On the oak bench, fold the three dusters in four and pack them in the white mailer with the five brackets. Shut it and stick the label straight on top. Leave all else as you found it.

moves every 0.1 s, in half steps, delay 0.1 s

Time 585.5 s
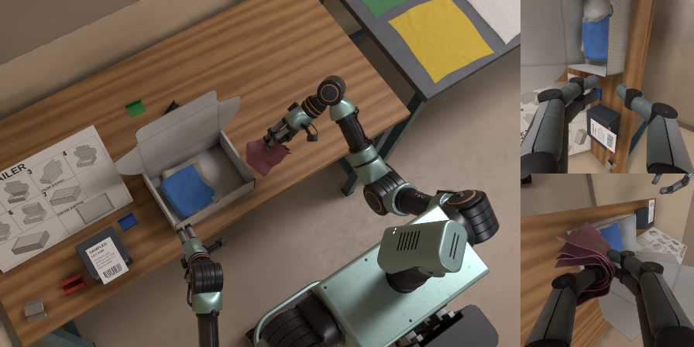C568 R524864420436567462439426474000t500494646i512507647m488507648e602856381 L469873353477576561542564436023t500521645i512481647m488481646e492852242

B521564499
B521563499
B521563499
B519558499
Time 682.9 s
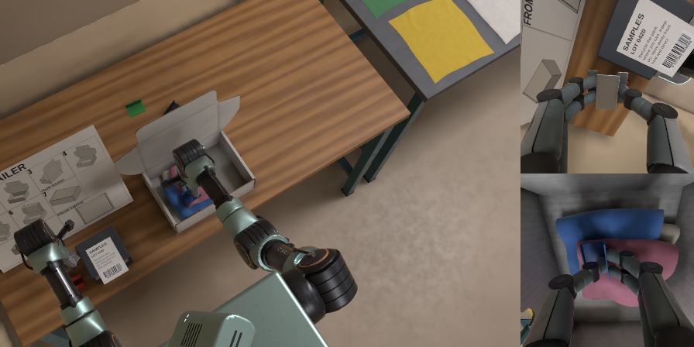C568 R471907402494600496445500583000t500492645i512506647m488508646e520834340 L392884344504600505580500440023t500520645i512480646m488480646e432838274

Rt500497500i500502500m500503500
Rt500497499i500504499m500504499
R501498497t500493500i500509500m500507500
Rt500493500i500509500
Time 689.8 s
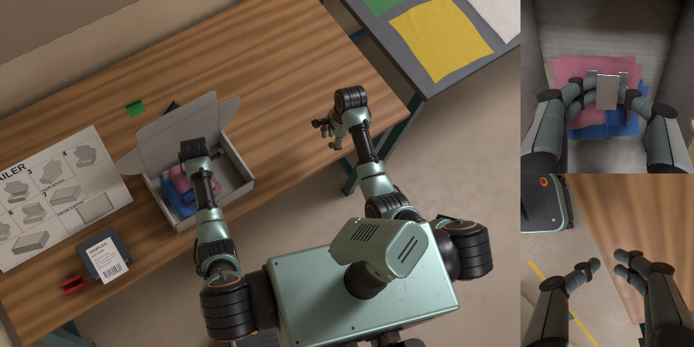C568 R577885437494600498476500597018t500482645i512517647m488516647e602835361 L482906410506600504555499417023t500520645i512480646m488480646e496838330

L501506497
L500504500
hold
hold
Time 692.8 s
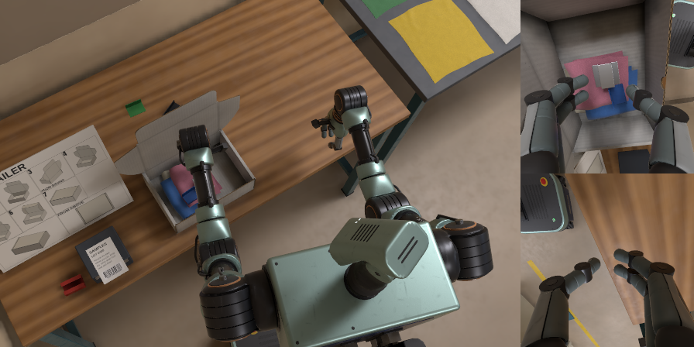C568 R577885437494600498476500597018t500482645i512517647m488516647e602835361 L483887410507600502531500405050t500534646i512467647m488467647e497837331

L503478497500516500500
L501488497
L501496497500502500500
hold
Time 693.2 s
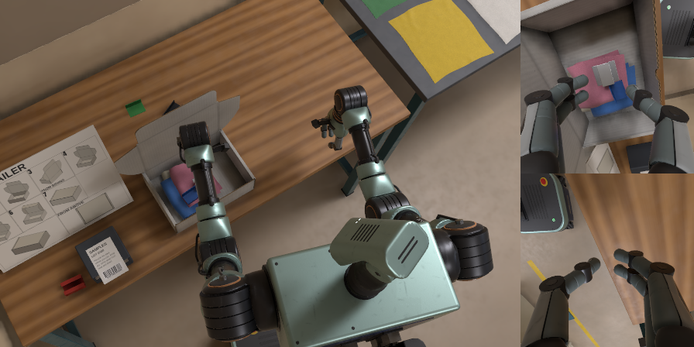C568 R577885437494600498476500597018t500482645i512517647m488516647e602835361 L484884410507600502524500403050t500534646i512467647m488467647e497837331

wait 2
B499503501
B496510505
B492521510
B488532515
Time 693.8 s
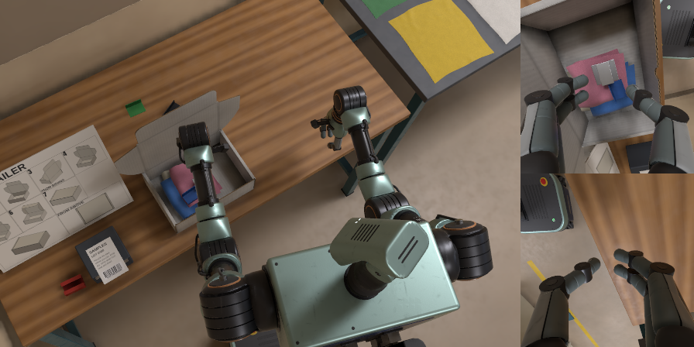C568 R576885436493600498475500597018t500482645i512517647m488516647e600835360 L482885409507600502524500403050t500534646i512467647m488467647e496837330

B485542520
B481550524
B478557528
B477561529
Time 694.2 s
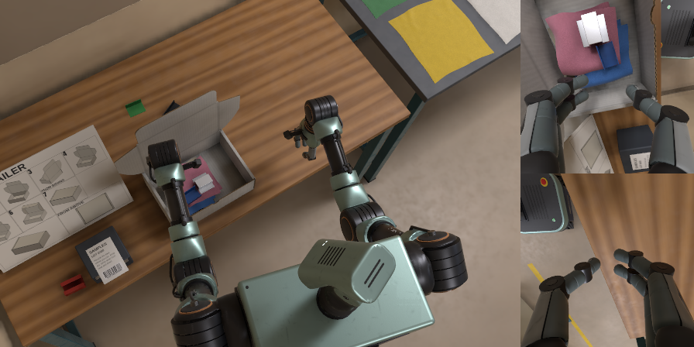C568 R553885426493600498470500595018t500482645i512517647m488516647e582835352 L461885394507600502530500405050t500534646i512467647m488467647e479837316

B476565531
B476564531
B476562531
B476561530
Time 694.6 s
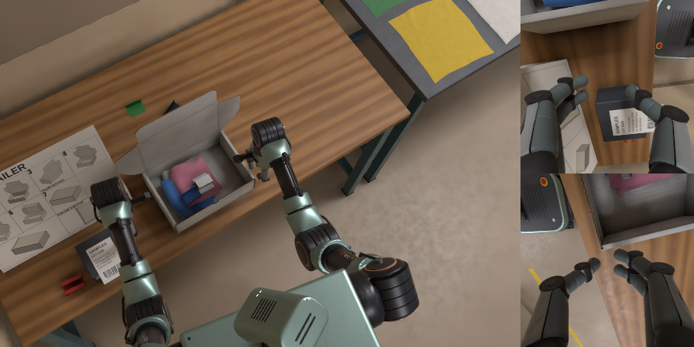C568 R513885406494600497461500592018t500482645i512517647m488516647e547835333 L425885364507600503539500408050t500534646i512467647m488467647e449837286

B478557528
B481550525
L502496499 B484541520
B487533516
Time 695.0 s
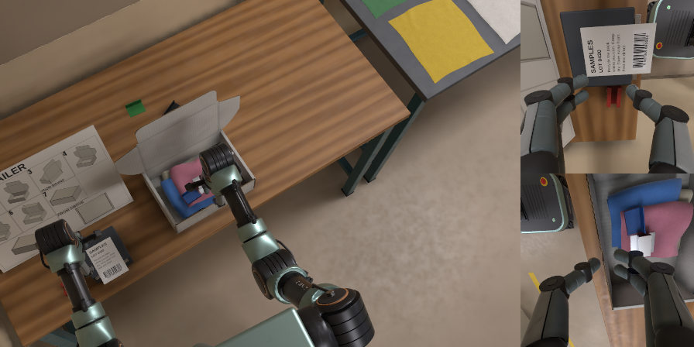C568 R487884389495600497454500589018t500482645i512517647m488516647e529835321 L402885341507600504546500411050t500534646i512467647m488467647e434837268

B492523511
B496511506
hold
hold
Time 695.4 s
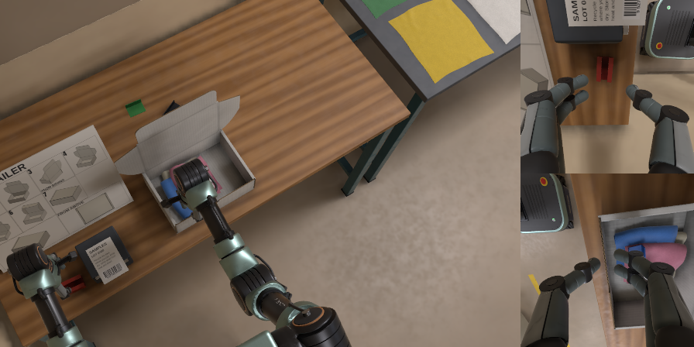C568 R474884379495600497451500587018t500482645i512517647m488516647e519835314 L391884329507600504549500413050t500534646i512467647m488467647e425837258

hold
L501498496
hold
hold
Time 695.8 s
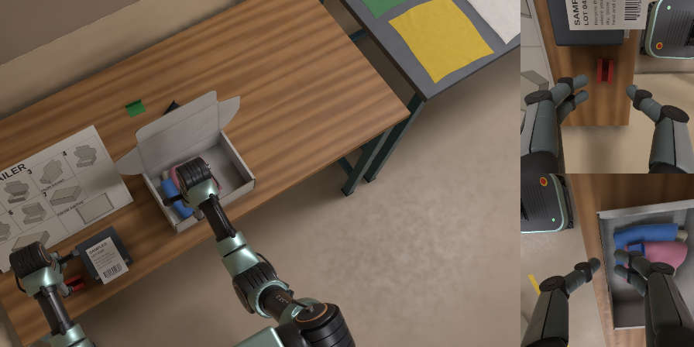C568 R475885380494600497451500587018t500482645i512517647m488516647e519835314 L392884330506600504549500413050t500534646i512467647m488467647e426837258

hold
hold
hold
hold
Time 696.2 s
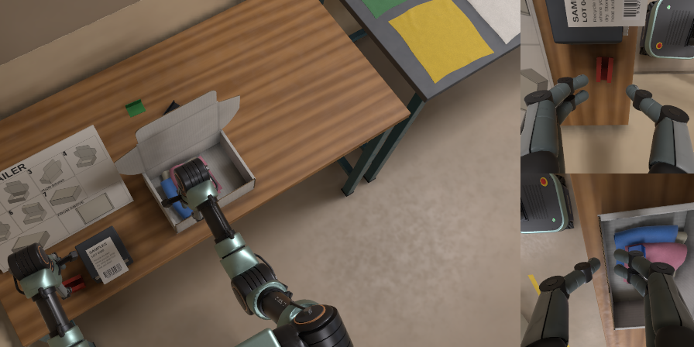C568 R475885380494600497451500587018t500482645i512517647m488516647e519835314 L392885329506600504549500413050t500534646i512467647m488467647e426837257

L501502497t500501500i500499500m500499500
L501508497
L500520500
L501528502i500499500
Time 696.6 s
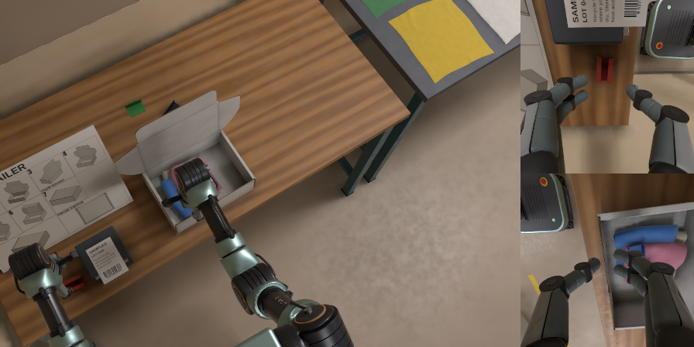C568 R475885380494600497451500587018t500482645i512517647m488516647e519835314 L392886329506600504549500413051t500535646i512467647m488466647e426837257

L501536504
L501540504500502500500
L501540502
L500542500
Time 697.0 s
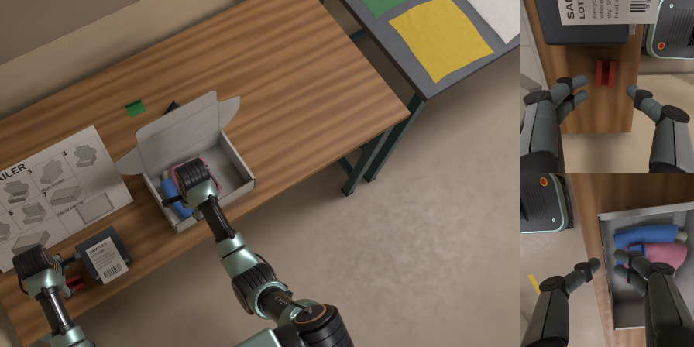C568 R475885380494600497451500587018t500482645i512517647m488516647e519835314 L392894330507600503548500412052t500535646i512466647m488466647e425837258

L500542500
L501544497
L501542497501502502500
L501542497
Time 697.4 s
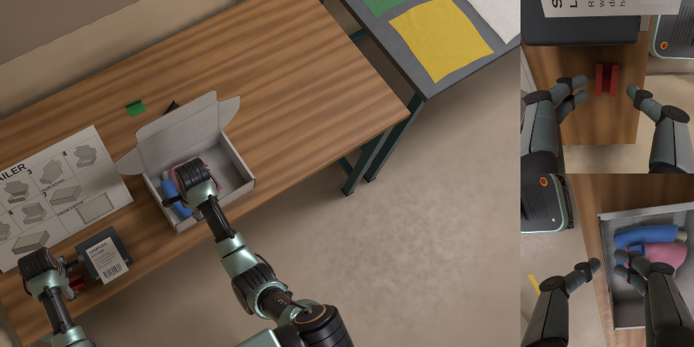C568 R475885380494600497451500587018t500482645i512517647m488516647e519835314 L392902331507600503548500412052t500535646i512466647m488466647e425837258

L502538499
L501532497
L501520497
L501512497
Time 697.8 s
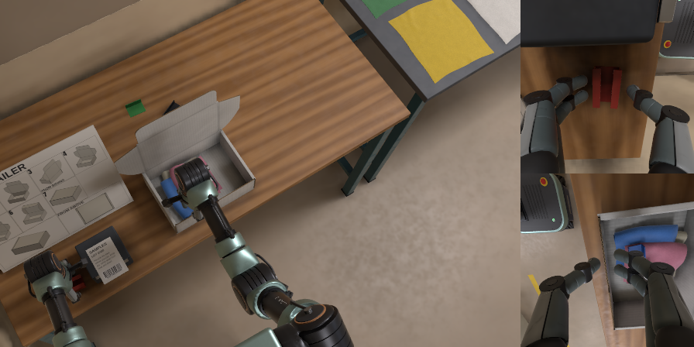C568 R475885380494600497451500587018t500482645i512517647m488516647e519835314 L392911331506600503547500412052t500535646i512466647m488466647e424836259

hold
hold
hold
Lt500495500i500505500m500505500
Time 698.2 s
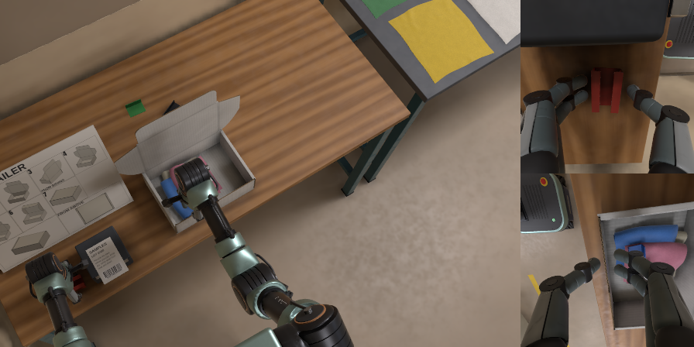C568 R475885380494600497451500587018t500482645i512517647m488516647e519835314 L392913331506600503547500412052t500535646i512466647m488466647e424836260

hold
Lt500495500i500505500m500505500
Lt500495500i500505500m500505500
Lt500495500i500505500m500505500
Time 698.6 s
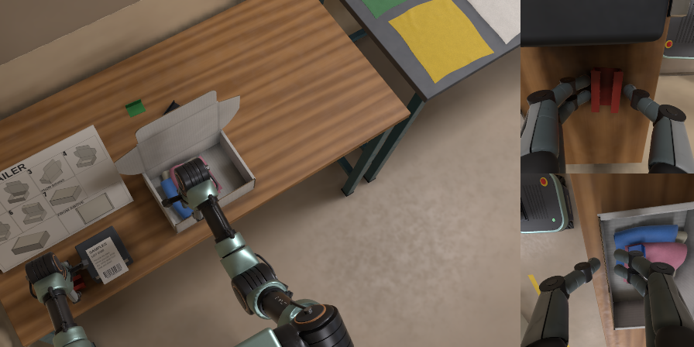C568 R475885380494600497451500587018t500482645i512517647m488516647e519835314 L392913331506600503547500412042t500530646i512471647m488471647e424836259

Lt500495500i500505500m500505500
Lt500495500i500505500m500505500
Lt500496499i500502499m500503499
Lt500491497i500506498m500507498
Lt500485495i500511497m500511497
Lt500485495i500512497m500512497
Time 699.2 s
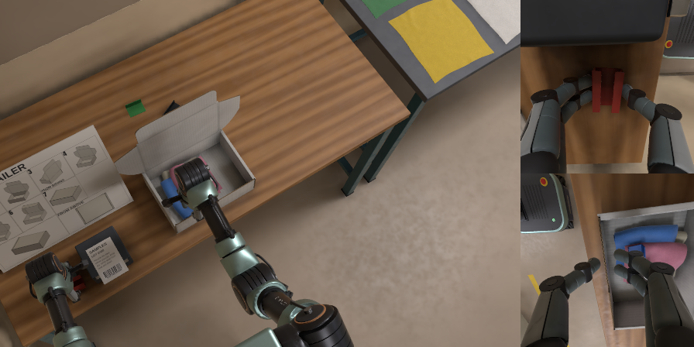C568 R475885380494600497451500587018t500482645i512517647m488516647e519835314 L392913331506600503547500412034t500525646i512474646m488474647e424836259

Lt500485495i500513497m500513497
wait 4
L499490498
L499482498
L501466497
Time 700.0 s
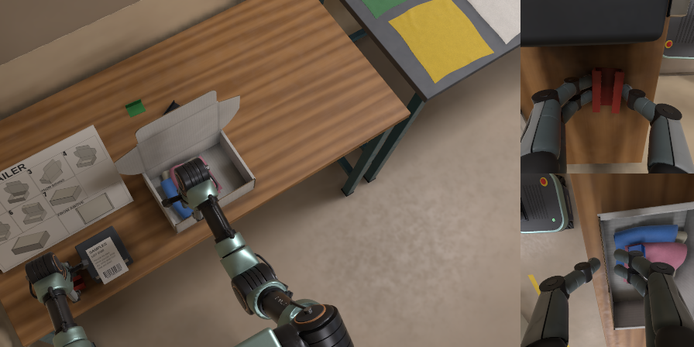C568 R475885380494600497451500587018t500482645i512517647m488516647e519835314 L392912331506600503547500412033t500525645i512475647m488475647e424836259

L503454497500498500500
L501442497
L501434496
L501428497
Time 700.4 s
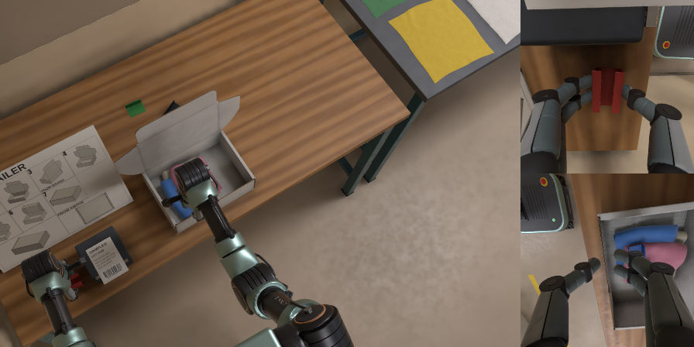C568 R475885380494600497451500587018t500482645i512517647m488516647e519835314 L392904330506600503548500412033t500525645i512475647m488475647e425837258

L501430497
L501438497499498498500
L501448497
L501462497
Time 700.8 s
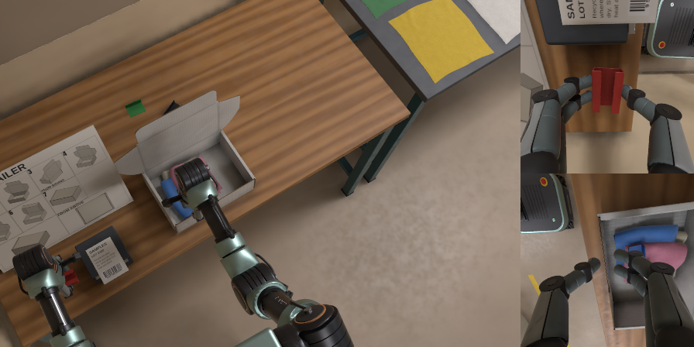C568 R475885380494600497451500587018t500482645i512517647m488516647e519835314 L392890330506600504548500412033t500525645i512475647m488475647e426837258

L501474497
L501488497
hold
hold
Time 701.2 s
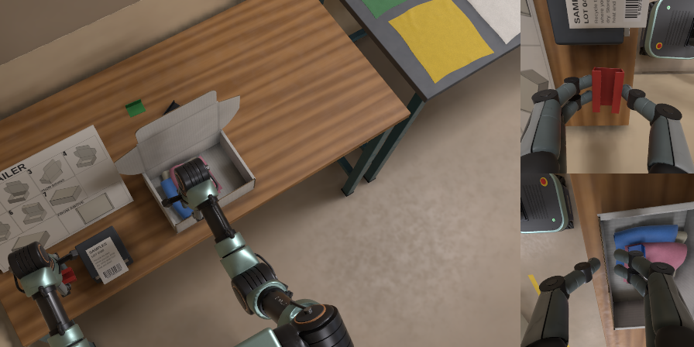C568 R475885380494600497451500587018t500482645i512517647m488516647e519835314 L392885330507600504549500413033t500525645i512475647m488475647e425837258

hold
B500496500
B501490501
B503482502
B504474502
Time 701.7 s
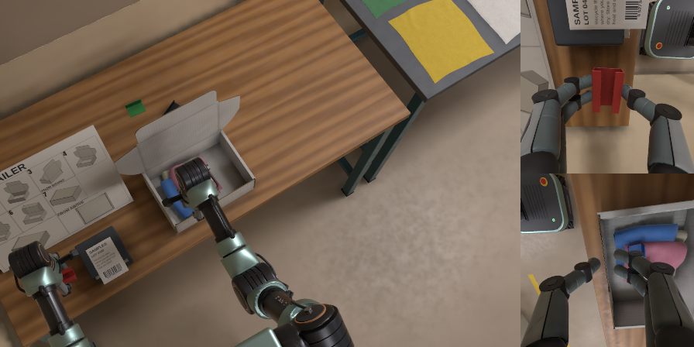C568 R476884381495600497451500587018t500482645i512517647m488516647e522835316 L393885331507600504549500413033t500525645i512475647m488475647e428837260

B504467502
B505460503
B506455504
B507448504
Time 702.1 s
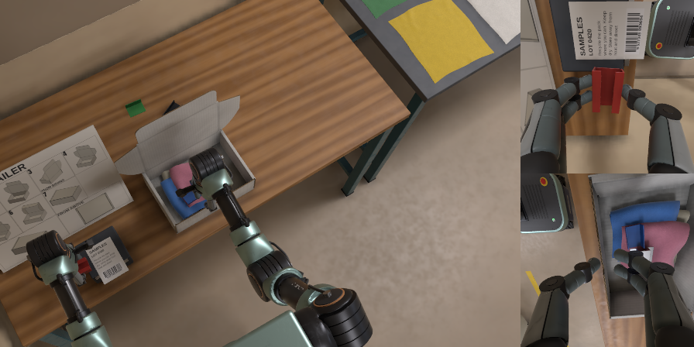C568 R486885389494600497451500587018t500482645i512517647m488516647e530835323 L403885338507600503549500413033t500525645i512475647m488475647e437837266

B508444504
B509438505
B509434506
B510431506
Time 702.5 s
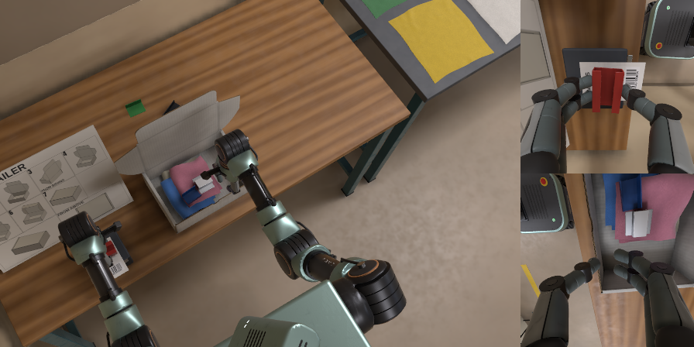C568 R505885405495600497449500586018t500482645i512517647m488516647e553835342 L422885352507600504551500414033t500525645i512475647m488475647e461837284

B510429505
B510428505
B510426506
L501496497 B511426506
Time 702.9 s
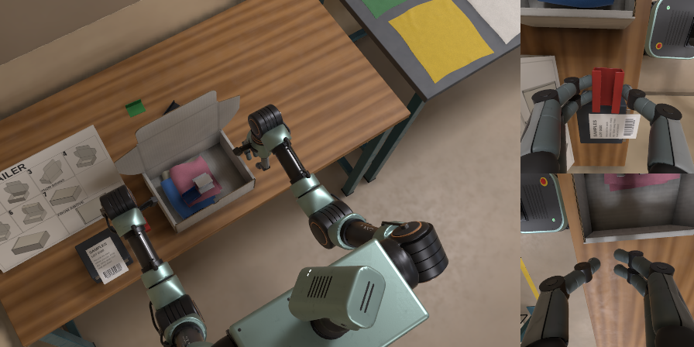C568 R524885421494600496448500585018t500482645i512517647m488516647e570835356 L442885368507600504552500414033t500525645i512475647m488475647e478837297

B510427506
B510428506
B509431506
B509433505
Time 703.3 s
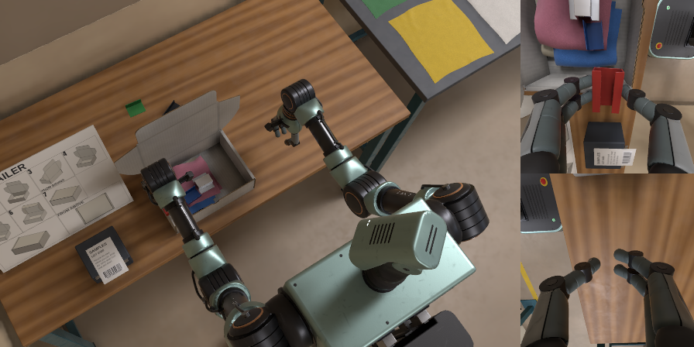C568 R545885440494600496446500584018t500482645i512517647m488516647e592835376 L465884386506600504553500415033t500525645i512475647m488475647e502837316

B509437505
B508441504
B507447504
B507452504
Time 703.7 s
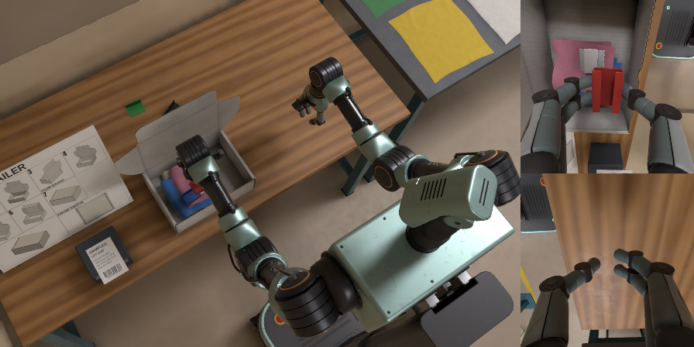C568 R564885458494600496445500584018t500482645i512517647m488516647e612835394 L484884402506600504555500416033t500525645i512475647m488475647e523837332

B506458504
B505464503
B504471502
B503477501
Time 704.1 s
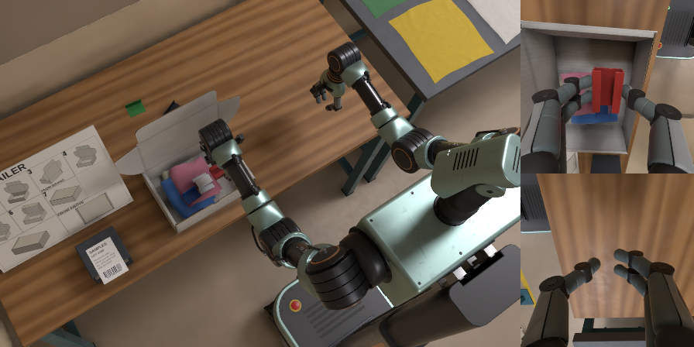C568 R576885469494600496444500583018t500482645i512517647m488516647e625835406 L497884412506600504556500417033t500525645i512475647m488475647e536837343

B502485501
hold
hold
hold
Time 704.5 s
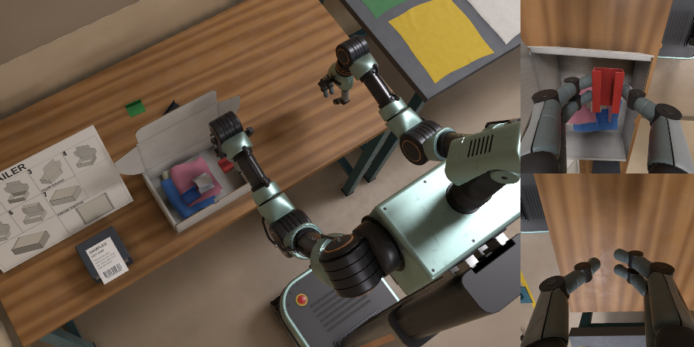C568 R581885474494600496444500583018t500482645i512517647m488516647e630835411 L502884417506600504556500417033t500525645i512475647m488475647e541837348

hold
hold
hold
hold
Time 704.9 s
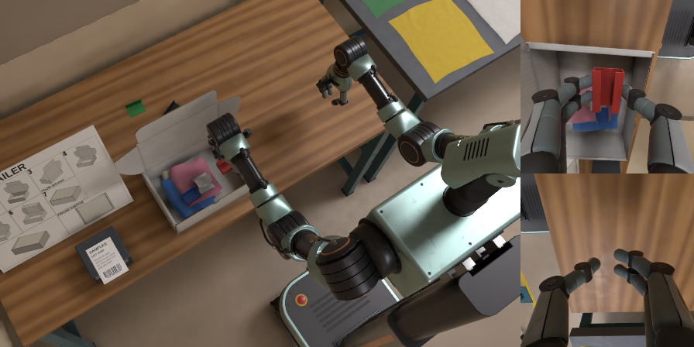C568 R580885473495600496444500583018t500482645i512517647m488516647e630835411 L502885416506600504556500417033t500525645i512475647m488475647e541837347

hold
hold
L501504496
L501510497
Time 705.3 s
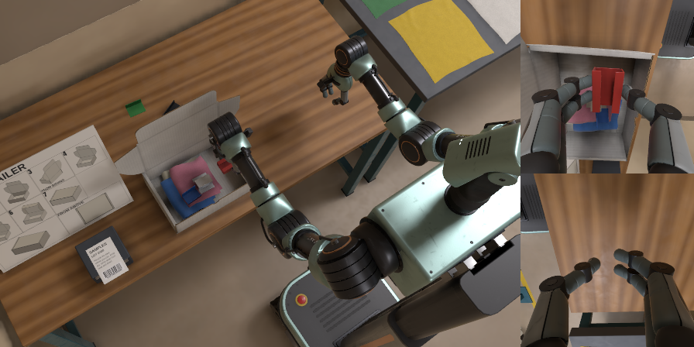C568 R581885473495600496444500583018t500482645i512517647m488516647e630835411 L502884416506600504556500417033t500525645i512475647m488475647e541837348

L503524497
L503534495
L502546493
L501552496
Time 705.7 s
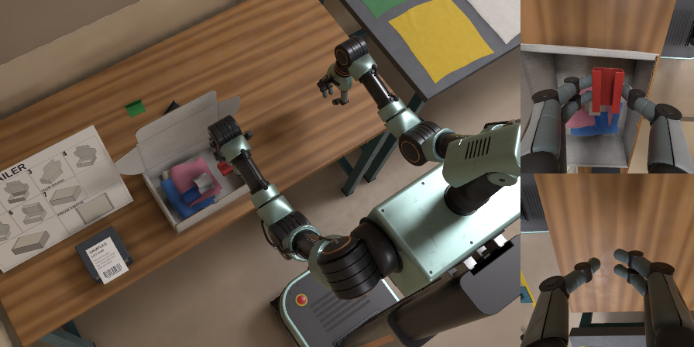C568 R581885473495600496444500583018t500482645i512517647m488516647e630835411 L502889416506600504556499417033t500525645i512475647m488475647e541837347

L501556496
L501552497501502502500
L501548497
L501542497
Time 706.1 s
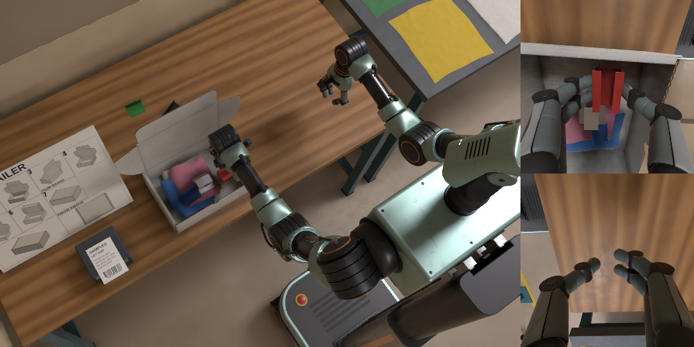C568 R581885473495600496444500583018t500482645i512517647m488516647e630835411 L502902416506600504555500417033t500525645i512475647m488475647e541838346

L501528497
L501516497
hold
hold
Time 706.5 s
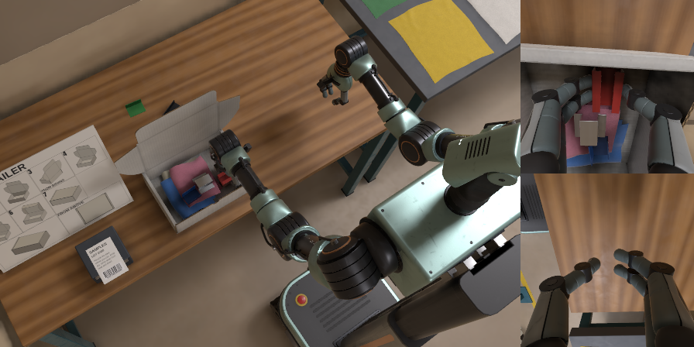C568 R581885473495600496444500583018t500482645i512517647m488516647e630835411 L502908415506600504555500417033t500525645i512475647m488475647e541837346

hold
L502498499
L502500499
L502502499
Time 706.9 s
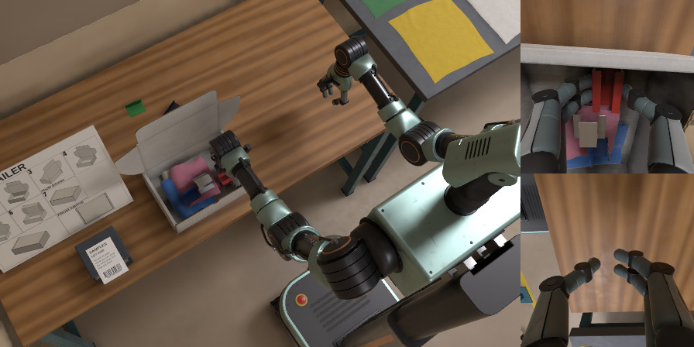C568 R581885473495600496444500583018t500482645i512517647m488516647e630835411 L502909415506600504555500417033t500525645i512475647m488475647e541837346

L502504499
L502506499
L502508499
L502508499
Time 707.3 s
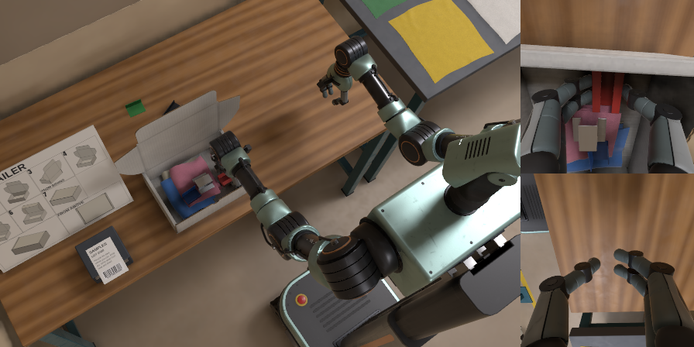C568 R581885473495600496444500583018t500482645i512517647m488516647e630835411 L502910416506600504555500417033t500525645i512475647m488475647e541837347

L500506500
L501504497500498500500
L501504497
hold
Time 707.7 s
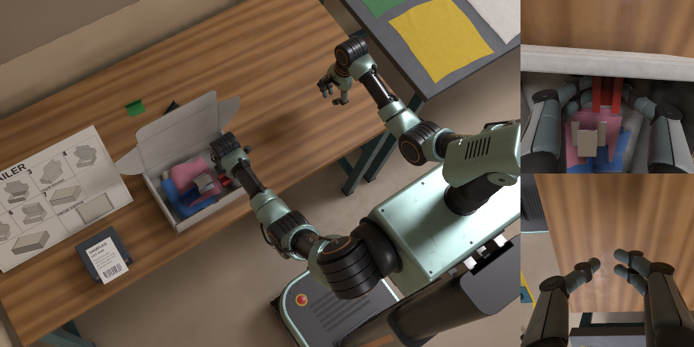C568 R581885473495600496444500583018t500482645i512517647m488516647e630835411 L502912416506600504556500417033t500525645i512475647m488475647e540837347

L501496497
hold
hold
hold
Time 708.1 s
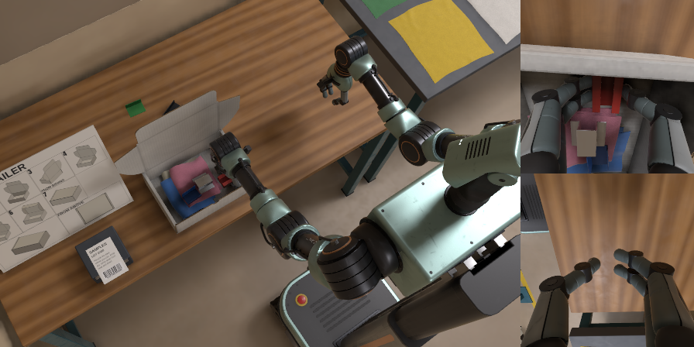C568 R581885473495600496444500583018t500482645i512517647m488516647e630835411 L502912416506600504556500417033t500525645i512475647m488475647e540837347

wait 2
R502498499500502500500t500496500i500504500m500504500 Lt500489497i500509498m500510497
R503498501t500487500i500512500m500513500 Lt500496499i500503499m500503499
R502498506500506500500t500485500i500515500m500515500 Lt500501500i500499500m500499500
R502498508501508502500t500489500 Lt500502500i500498500m500498500
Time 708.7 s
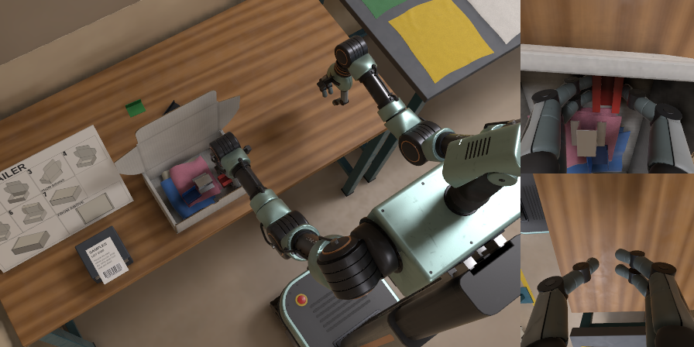C568 R581885474495600496445500584032t500475646i512523647m488523647e630835411 L502912416506600504556500417034t500526646i512475647m488475647e540837347

R504496511501512502500 Lt500503500i500497500m500497500
R504496513501512502500
R502498514501514502500 L501492497
R502498514499514503500 L501482497
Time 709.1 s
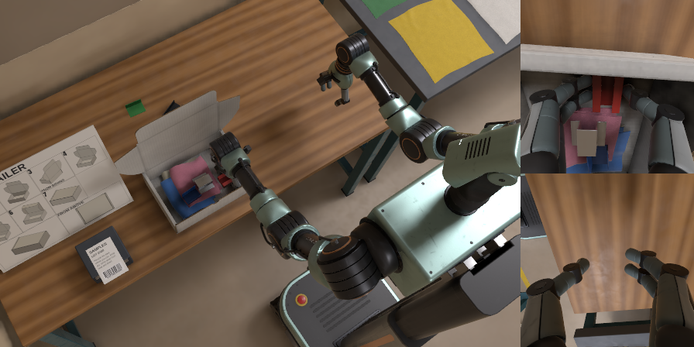C568 R581884476493600497452500588048t500467645i512532647m488532647e631834413 L502912416506600504556500417040t500529646i512472647m488472647e540837347

R504498513498512501500 L501464497
R504498513500512500500 L502450499
R504498511501514502500 L502436499
R504496511501514502500 L501430497
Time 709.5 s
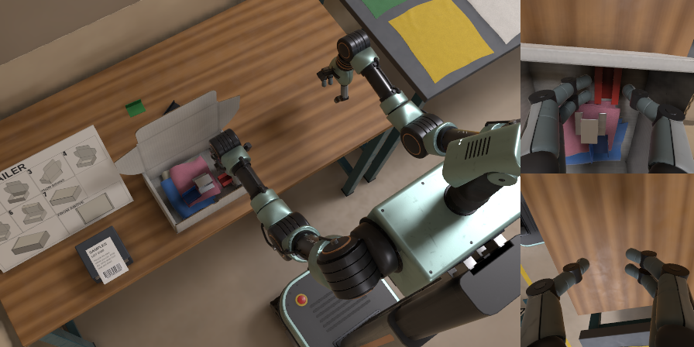C568 R582885479493600497460500592048t500467645i512532647m488532647e631833416 L502905416506600504556500417041t500529646i512471647m488471647e541837346

R504498513501512502500 L499424498
R502498514501512502500 L498426494502500499500
R502498512498512501500 L497434484510500505500
R502498512498512501500 L496442470520502508500
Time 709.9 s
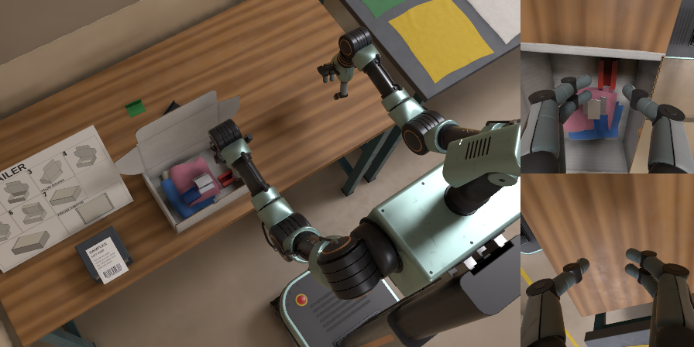C568 R582885482491600497469500595048t500467645i512532647m488532647e632832418 L502890416506600505556501417041t500529646i512471647m488471647e542838346

R503496510501512502500 L498450456522502510500
R504496507501510502500 L496460449520502510500
R504498505501508502500 L496476457515500508500
L499486471510500505500
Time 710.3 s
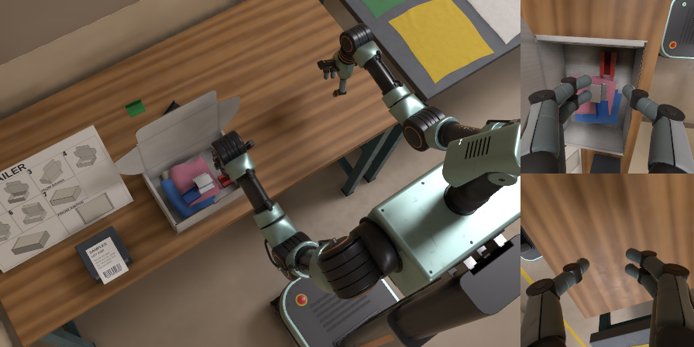C568 R582885485490599497477500597048t500467645i512532647m488532647e632831420 L501880408499598519554516418041t500529646i512471647m488471647e544843333

R501500502500502500500 L500494487504500501500
hold
hold
L502498499
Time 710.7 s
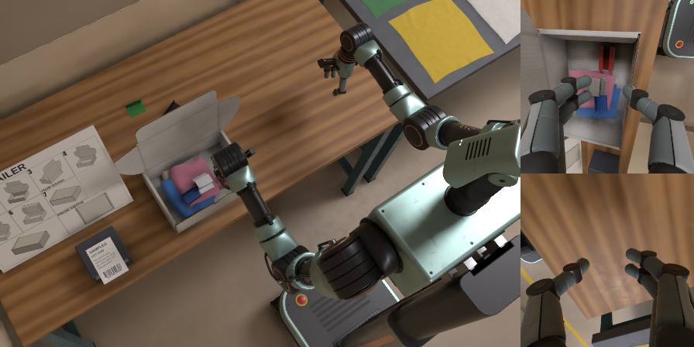C568 R582885486490599498479500598048t500467645i512532647m488532647e632830420 L500878405497597523554521419041t500529646i512471647m488471647e544845327

hold
hold
hold
R501498496
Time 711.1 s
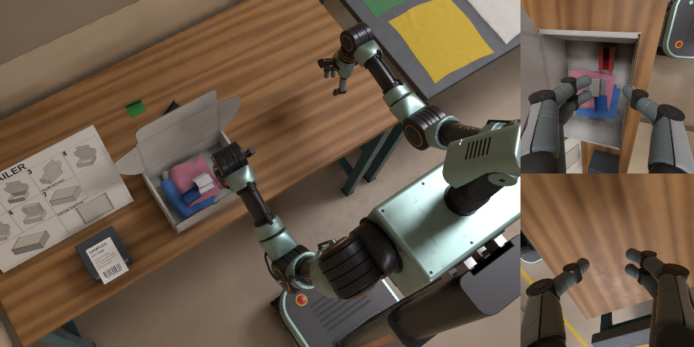C568 R582885486490599498479500598048t500467645i512532647m488532647e632831420 L500878405497597523554521419041t500529646i512471647m488471647e544845327

hold
hold
hold
B501499502
B505496510
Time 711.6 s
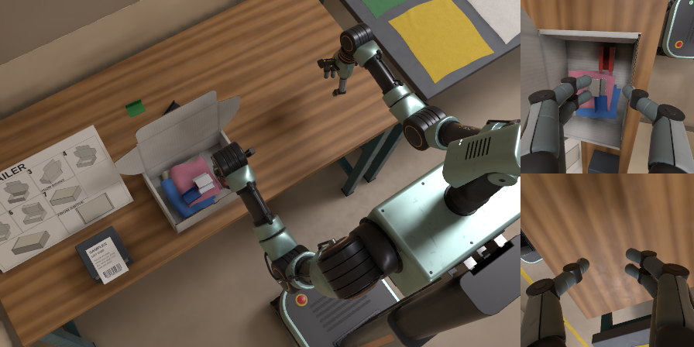C568 R582885485490599498479500598048t500467645i512532647m488532647e632831420 L500878405497597523554521419041t500529646i512471647m488471647e544845327

R502498499 B510492521
B516488533
B522485543
B528482554
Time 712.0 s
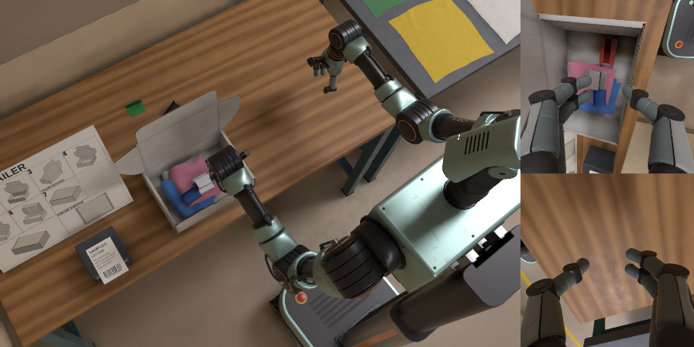C568 R572884488490599497472500596048t500467645i512532647m488532647e628831425 L496878402496597523560521423041t500529646i512471647m488471647e544845328

B531479562
B534477568
B537475574
B539474577
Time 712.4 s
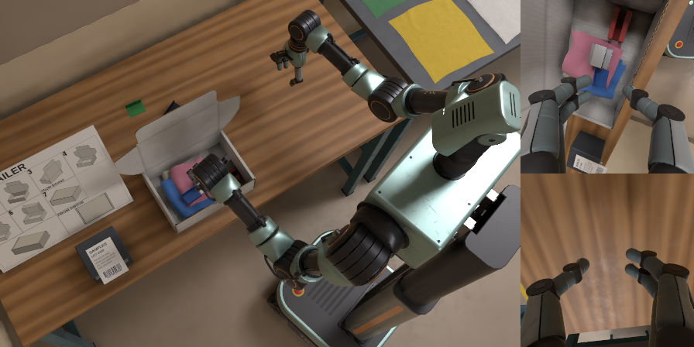C568 R542885493491599495455500589048t500467645i512532647m488532647e610830441 L484878394492597522573521435041t500529646i512471647m488471647e545845330

B541473581
B542473583
B541473581
B540474579
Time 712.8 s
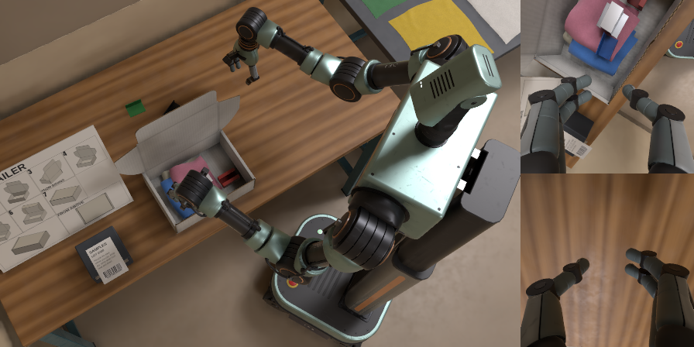C568 R505885491492599493435500576048t500467645i512532647m488532647e584831456 L471878381487597519586521454041t500529646i512471647m488471647e546845333

B538475575
B534477568
B531479561
B527482553
